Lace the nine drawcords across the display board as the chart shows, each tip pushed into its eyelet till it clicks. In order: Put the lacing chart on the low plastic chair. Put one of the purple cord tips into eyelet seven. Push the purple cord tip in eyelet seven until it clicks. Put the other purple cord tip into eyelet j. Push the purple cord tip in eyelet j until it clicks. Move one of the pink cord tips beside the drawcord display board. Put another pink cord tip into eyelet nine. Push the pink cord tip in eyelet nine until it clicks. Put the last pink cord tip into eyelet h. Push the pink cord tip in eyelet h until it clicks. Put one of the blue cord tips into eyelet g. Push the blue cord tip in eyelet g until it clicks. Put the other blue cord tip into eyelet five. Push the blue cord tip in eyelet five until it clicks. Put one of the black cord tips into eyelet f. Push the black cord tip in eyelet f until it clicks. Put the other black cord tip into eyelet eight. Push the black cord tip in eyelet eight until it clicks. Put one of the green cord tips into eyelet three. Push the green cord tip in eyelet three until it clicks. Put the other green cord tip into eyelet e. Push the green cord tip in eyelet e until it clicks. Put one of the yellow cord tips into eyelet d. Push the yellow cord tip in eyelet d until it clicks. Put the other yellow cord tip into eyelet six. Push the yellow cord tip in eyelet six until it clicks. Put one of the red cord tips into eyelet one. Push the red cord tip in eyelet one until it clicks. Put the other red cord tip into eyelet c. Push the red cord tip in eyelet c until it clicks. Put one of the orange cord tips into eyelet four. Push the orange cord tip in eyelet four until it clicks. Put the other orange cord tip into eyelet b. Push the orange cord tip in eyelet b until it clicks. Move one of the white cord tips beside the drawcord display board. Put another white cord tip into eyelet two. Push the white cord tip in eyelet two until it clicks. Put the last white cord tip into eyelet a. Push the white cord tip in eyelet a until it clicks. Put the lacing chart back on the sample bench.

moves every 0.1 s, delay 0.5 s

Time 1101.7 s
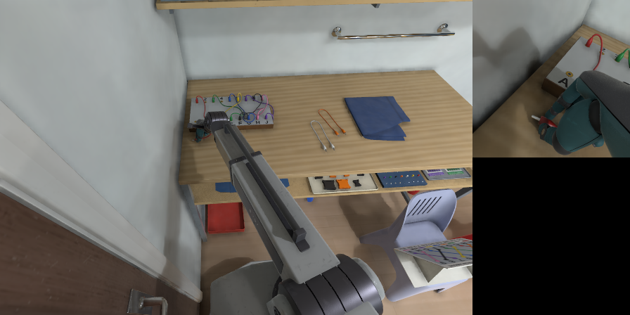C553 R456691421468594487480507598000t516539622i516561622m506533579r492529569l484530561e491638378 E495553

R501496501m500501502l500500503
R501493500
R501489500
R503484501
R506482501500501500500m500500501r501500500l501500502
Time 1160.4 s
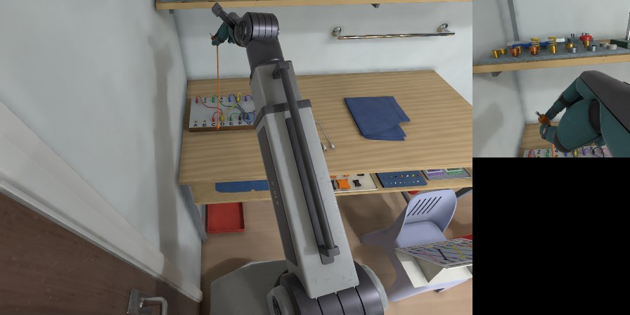C553 R477581421436568535528478594000t514540622i516562622m506533574r492530566l483531559e513566357 E495553

R480500494t502507498i501493499l501500501
R483500495t501506498i500497499m500500501r499500500l500500503
R487499496m500500503r500500502l500500504
R491499497
R495500498m500501503r500500502l501500504
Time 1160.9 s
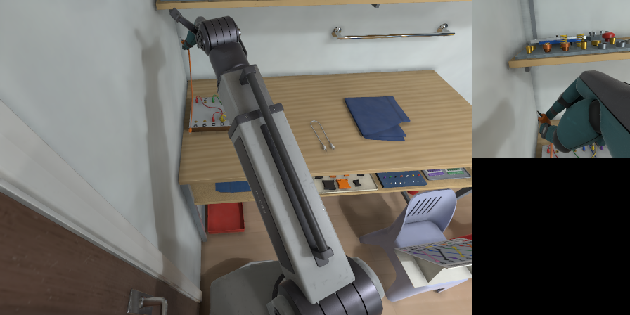C553 R460581416436568535528478594000t515540622i516562622m506533574r492530566l483531558e497567352 E495553

hold
R501500501
hold
hold
hold
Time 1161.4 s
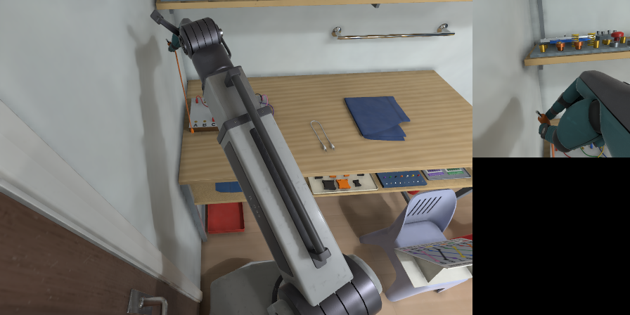C553 R453581413436568535528478594000t515540623i516562622m506533576r492530569l483531562e492566350 E495553

hold
R503500502
hold
hold
hold
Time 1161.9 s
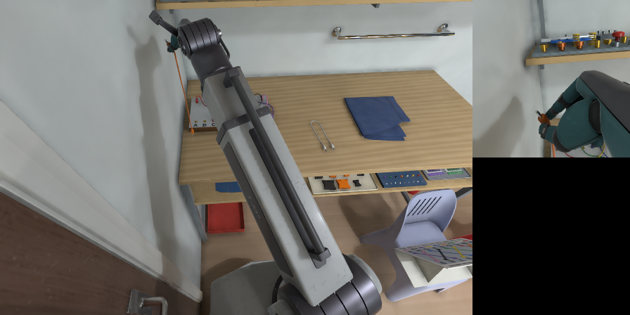C553 R453581413435568535528478594000t515540623i516562622m506534576r492530570l483531563e491566350 E495553

hold
R502506501
R502514501499500500500
R502522501499500499500
R505529502499499498500
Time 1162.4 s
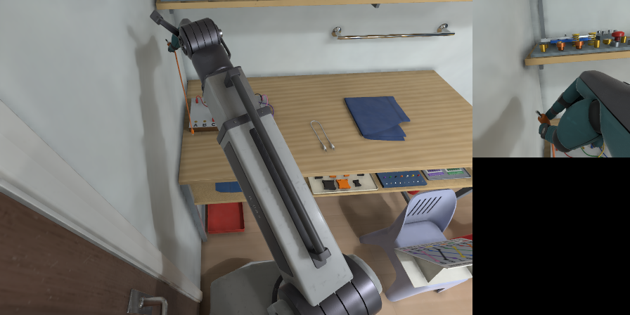C553 R453581414435568535528479594000t515540623i516562622m506534576r492530570l483531563e492566350 E495553

R513536503498499496500
R523539504497499495500
R534534505496499494500
R543526506496499493500
R547521506496499492500t501508497i501496499
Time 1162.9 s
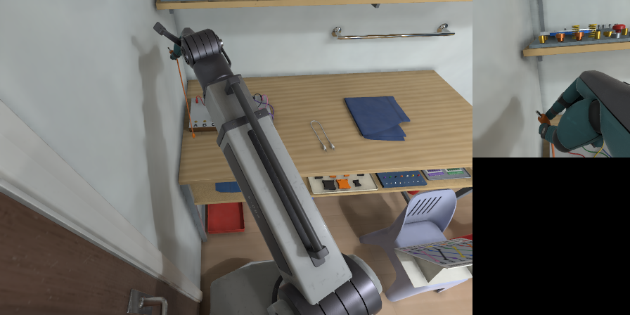C553 R454591414436569534527479594000t515540623i516562622m506534576r492530570l483531563e493574350 E495553

R548520506496499492500i501495499r500500498l501501500
R547521507495498491500t500509497i501493499m500499500r500500497
R546523507495498489500i501491498m500499498r500500496l501500499
R545525507495498488500t500509497l501500498
R544526506495497488500m501499498r500500496
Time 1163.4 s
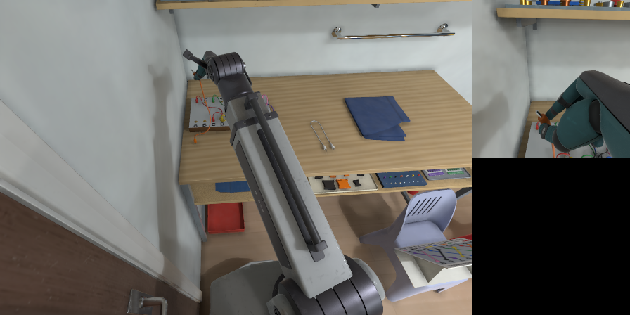C553 R473608416444578528522482596000t515540622i516563622m506534576r492530570l483531563e506584353 E495553

R543527506495497487500t501510496i501493498m501499498
R543528507495497486500
R542529507495497486500
R540530506495497486500
R538532506495496485500
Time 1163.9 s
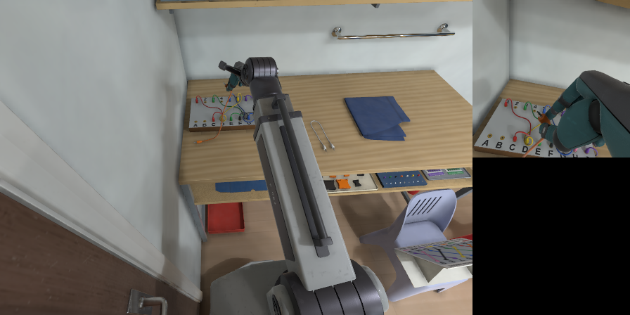C553 R499621418459590518514487598000t515541623i516562622m506533575r492530567l483531560e523588358 E495553

R533534505496495484500
R517536502496495483500
R499538497496495483500
R481537492497495484500
R468536487497495486500
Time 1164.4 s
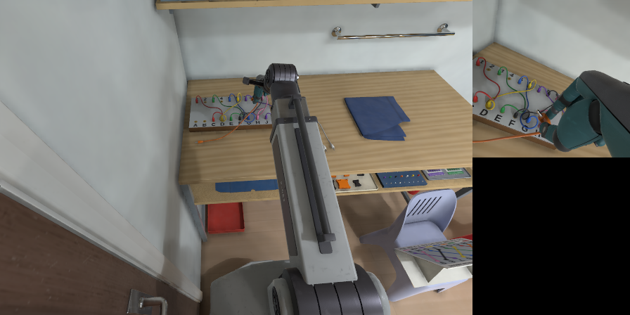C553 R522638421483598507505494600000t515541622i516563622m507533574r492530566l483531559e534596365 E495553

R463535484498496487500
R462533483498496488500
R462533483498495489500
R463534484498496490500
R467534486499496491500
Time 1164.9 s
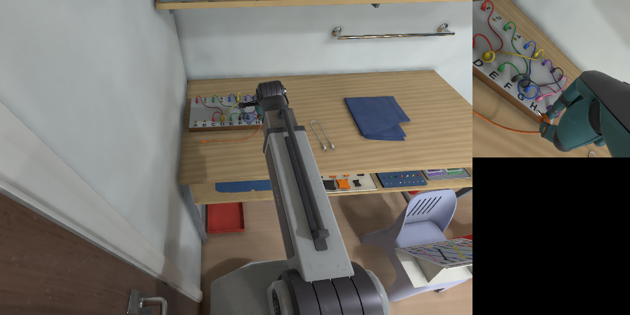C553 R520659417512599500494501600000t515541622i516563622m507533574r492530566l483531559e523610365 E495553

R473534488499497493500
R482531492499498495500
R490526496
R496519498499499500500
R500512500t500508497i501494499
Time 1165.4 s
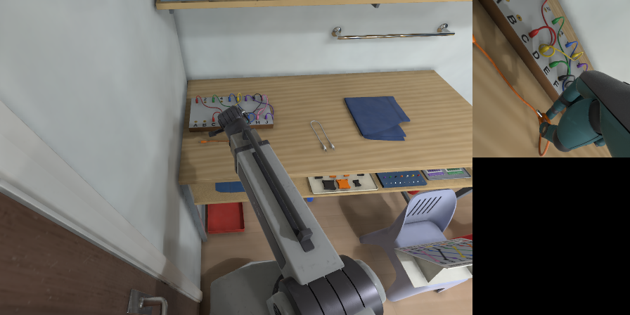C553 R500677408533594500487505599000t515541622i516563622m507533574r492530566l483531559e500625359 E495553

Rt500507497i501495499
R501501501500500500500t500506498i501496500m500500501r499500500l500500502
Ri501495499m500500502r499500502l500500503
Ri501494499m500500503
Rt501507498i501493499m500500502
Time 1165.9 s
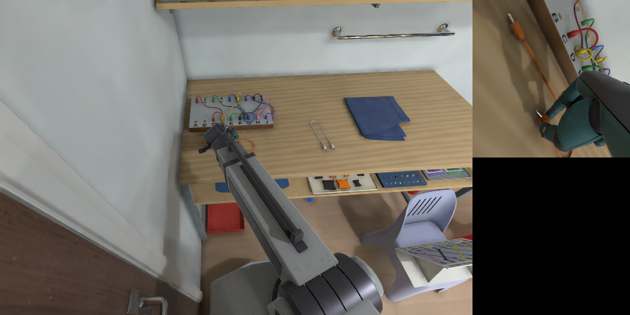C553 R495690406538593500485507599000t515541622i516563622m507533574r492530566l483531559e494636357 E495553

R501500501i501492498m500500501r500500499
Rm500499500r500500498l501500500
Rt500508497
Ri501494499m500500499
hold
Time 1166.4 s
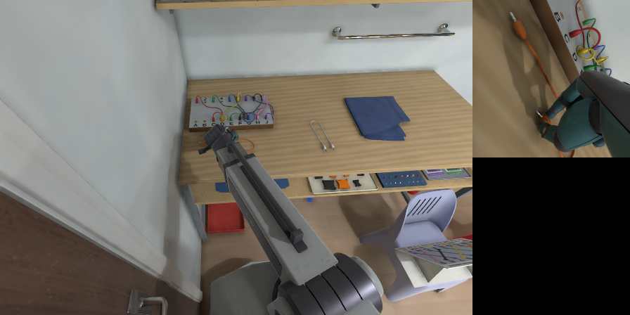C553 R494689404538592500486506599000t515541622i516563622m507533576r492530569l482531562e493634356 E495553

hold
hold
hold
hold
Rt500504499i500497500
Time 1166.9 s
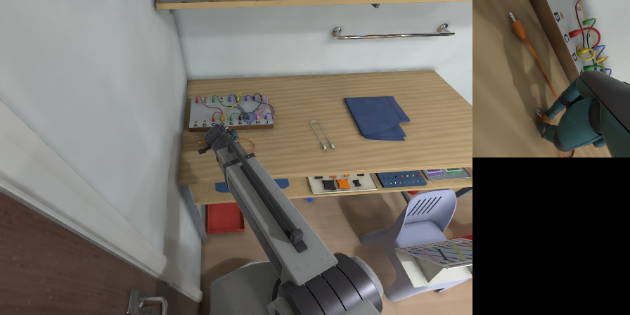C553 R495690406538592500485506599000t515541622i516563622m507534575r492530568l483531561e494636357 E495553

Rt499500500i500501500r500500501l500500501
Rt500499500r500500501l500500501
Ri500501500r500500499l501500500
R501500501t500499500i500501500r500500499l500500499
Rt500499500i500501500
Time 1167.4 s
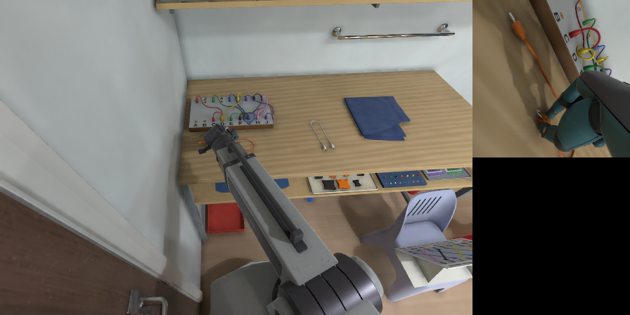C553 R495690406538592500485506599000t515541622i516563622m507534575r492530568l483531561e494636357 E495553

Rt500496499i499505500
Rt500496499i499504500
Rt500495499i499502500m500501503r500500502l500501502
Rt500494500r500500503l501500505
Ri500498500m500500507r499502505l501500505
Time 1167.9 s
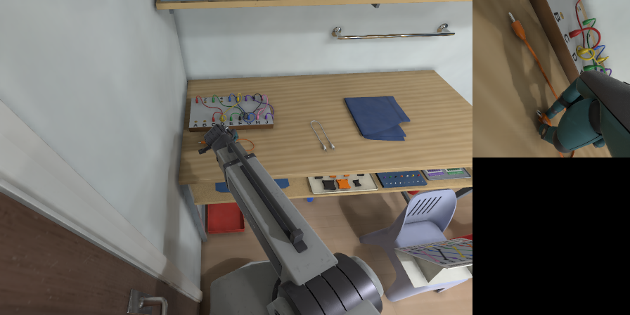C553 R495690406538592500485507599000t515539623i516565623m507534575r492530568l482530561e494636357 E495553

Ri500497500m500501507r499502505l500501504
Rm500501504r499501503l500501503
Ri500498500m500501503r500500502
Rm499501504r500500502l500501502
Ri500499500r500500502l500501502
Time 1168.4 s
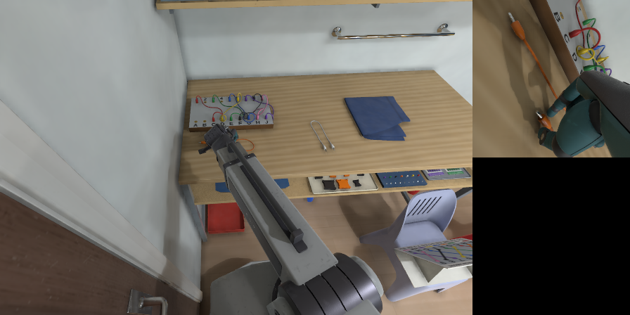C553 R495690406538592500485507599004t514532622i515568623m507534578r492530572l482530564e494636357 E495553

Rr500500502l500501502
Rm500501501l500501502
Rr500500501
R500500500
hold
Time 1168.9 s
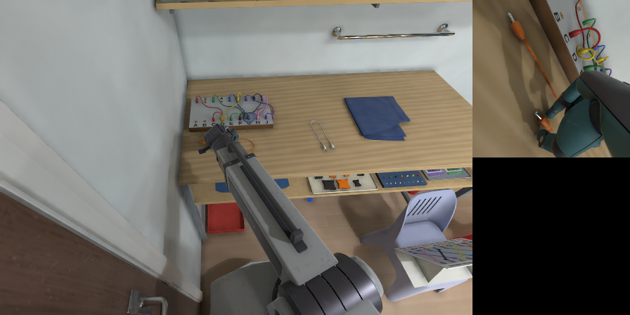C553 R495690406538592500485507599004t514531622i515565623m506535586r491531576l482532568e494636357 E495553

hold
Rl501500501
hold
hold
Rl500500501
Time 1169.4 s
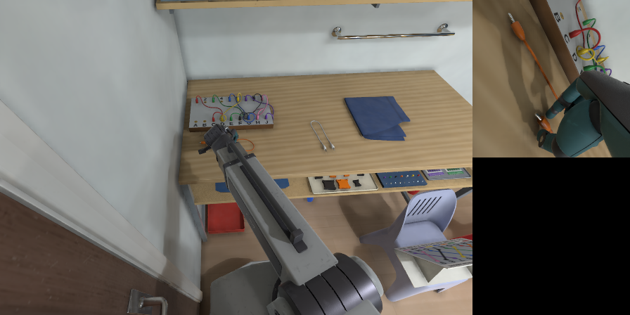C553 R494690406538592500485507599004t514531622i515564623m506536587r491531578l482533569e494636357 E495553

hold
hold
hold
hold
hold
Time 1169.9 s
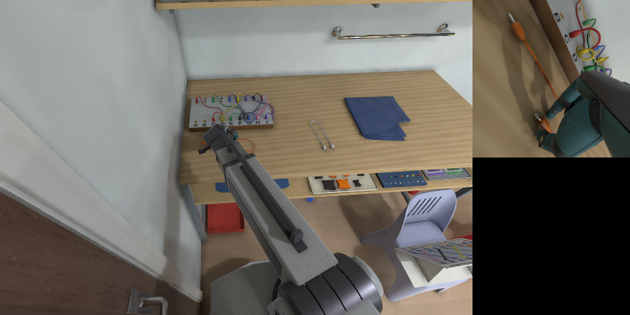C553 R494690406538592500485507599004t514531622i515564623m506536587r491531578l482533570e494636357 E495553

hold
hold
hold
R501496501
R502491501
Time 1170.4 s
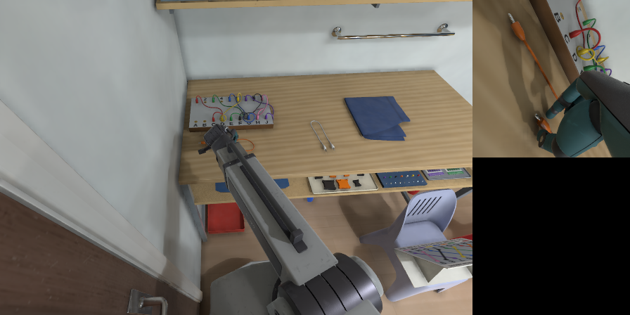C553 R494690406538592500485507599004t514531622i515564623m506536587r491531578l482532570e494636357 E495553

R503485501500500503500
R504482501499501507500
R507485501498501511500
R509490502498501514500
R510493502498501516500
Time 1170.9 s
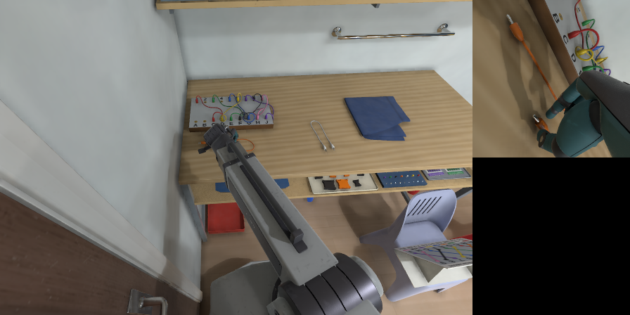C553 R495688406538592500485507599004t514531622i515564623m506536587r491531578l482532570e494634357 E495553

R509495502498501517500
R509498502498501517500
R510499502498501517500
R510500502498501517500
R510501503498501517500
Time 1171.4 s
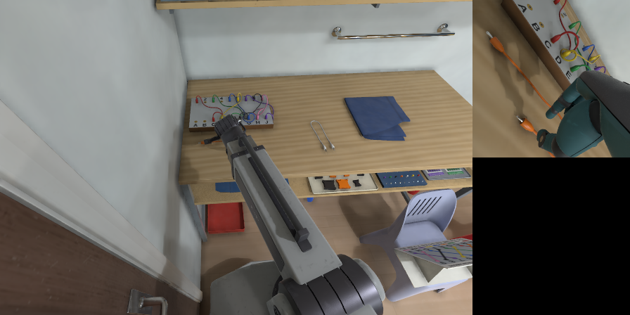C553 R497681406517598497485506599004t514531622i515564623m506536587r491531578l482532570e505627358 E495553

R510502502498501517500
R509503502498501517500
R509503502498501517500
R509503502498501517500
R509503502498501517500
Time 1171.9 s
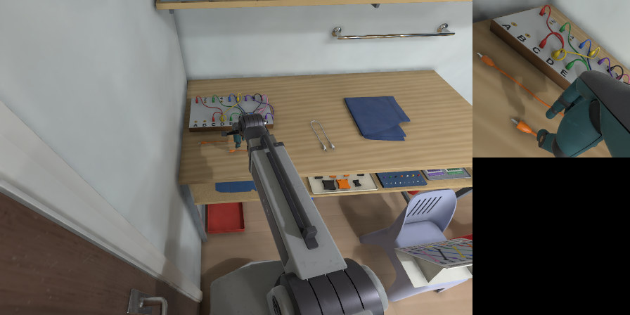C553 R501681407485599493485505599004t514531622i515564623m506536587r491531578l482532570e521628359 E495553

R509503502498501517500
R509503502498500517500
R509503502498500515500
R508503502498501513500
R506502502498501511500
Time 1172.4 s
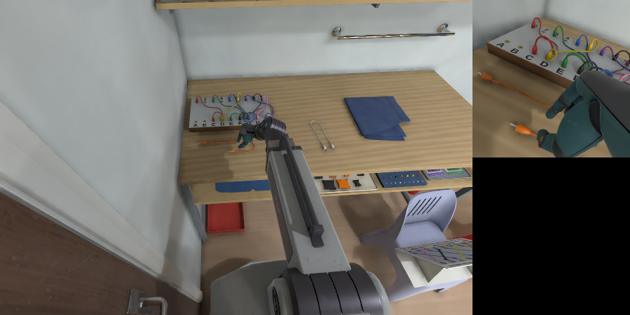C553 R504682407455588490485504599004t514531622i515564623m506536587r491531578l482532570e535634361 E495553

R504502501499500508500
R502502501499500505500
hold
hold
R501500500
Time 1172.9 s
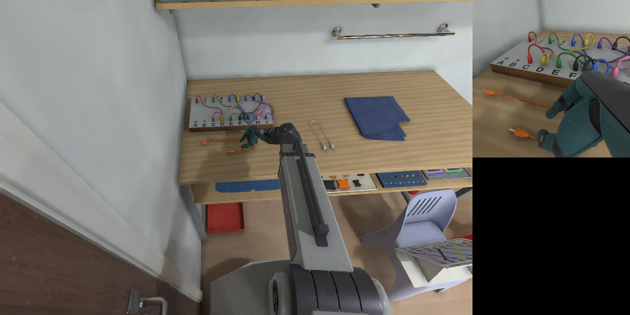C553 R507683408433573488485503599004t514531622i515564623m506536587r491531578l482532570e546642363 E495553

hold
hold
R500500501
hold
hold
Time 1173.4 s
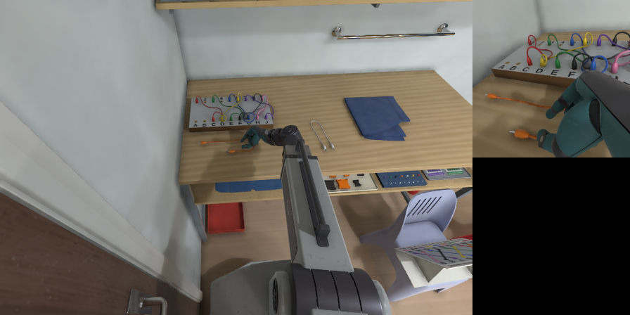C553 R507683408429570487485503599004t514531622i515564623m506536587r491531578l482532570e548643363 E495553

hold
hold
hold
hold
hold
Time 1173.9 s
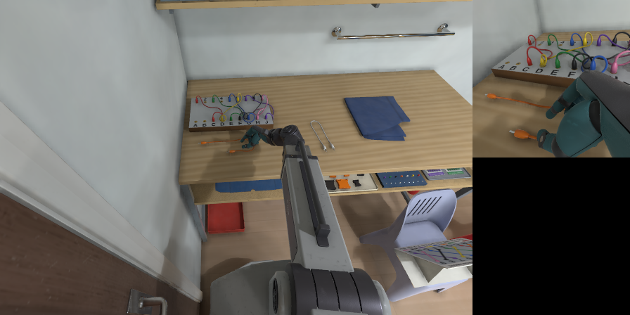C553 R507683408429570487485503599004t514531622i515564623m506536587r491531578l482532570e548643363 E495553

hold
hold
hold
hold
hold
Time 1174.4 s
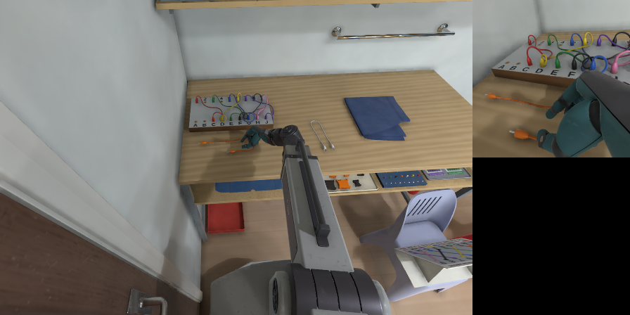C553 R507683408429570487485503599004t514531622i515564623m506536587r491531578l482532570e548643363 E495553

hold
hold
hold
hold
hold
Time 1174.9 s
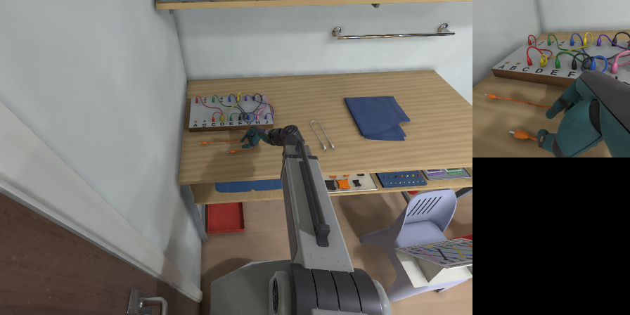C553 R507683408429570487485503599004t514531622i515564623m506536587r491531578l482532570e548643363 E495553

hold
hold
hold
R499501500
R494503498
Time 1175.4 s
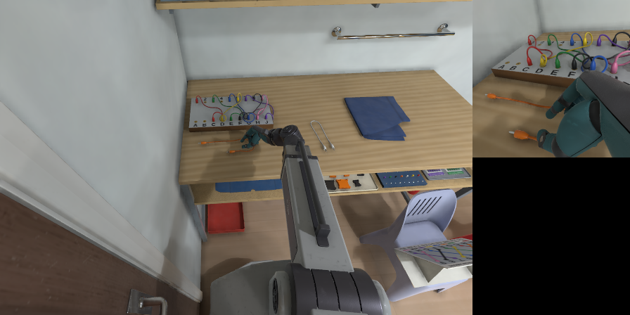C553 R507683408429570487485503599004t514531622i515564623m506536587r491531578l482532570e548643363 E495553

R489505496
R483508494500499500500
R479511492
R481512493500499500500
R486512496
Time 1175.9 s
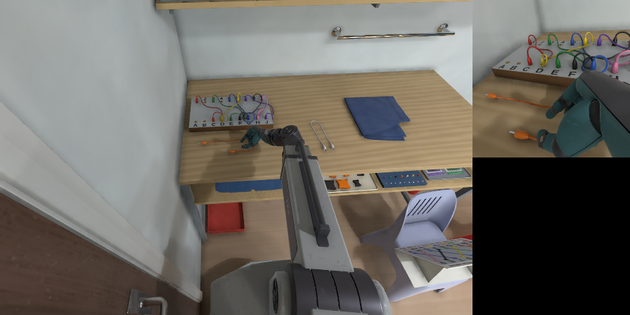C553 R506684407429570487485503599004t514531622i515564623m506536587r491531578l482532570e547644363 E495553

R493509498
R497506499
R499503500
hold
hold
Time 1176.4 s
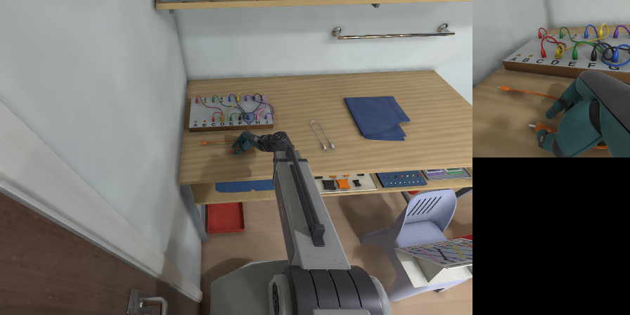C553 R497689404430570486484503599004t514531622i515564623m506536587r491531578l482532570e539648360 E495553

R500501501
hold
hold
hold
hold
